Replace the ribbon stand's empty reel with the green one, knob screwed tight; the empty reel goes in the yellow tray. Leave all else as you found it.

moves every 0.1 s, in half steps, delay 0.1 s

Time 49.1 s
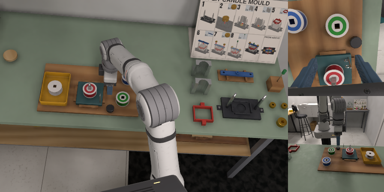C558 R504793437500600500500500400069e537690361

R549568498
R524560500
R509540500
R503520501
hold
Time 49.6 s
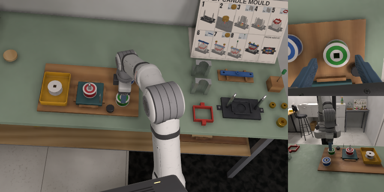C558 R513805436500600500500500400069e538692364

hold
R501516502498500501507
R498530501
R499542503500502500500
R501546502
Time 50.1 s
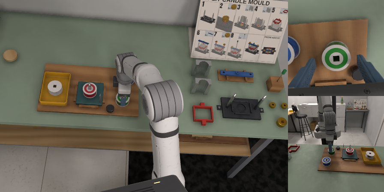C558 R512809436500600500500500400076e537693366

R503540501
R503532501
R501518502
hold
hold
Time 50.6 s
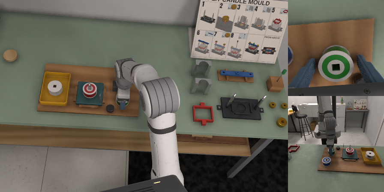C558 R512816435500600500499500400076e536696370

hold
R503502501500500500477
hold
hold
hold
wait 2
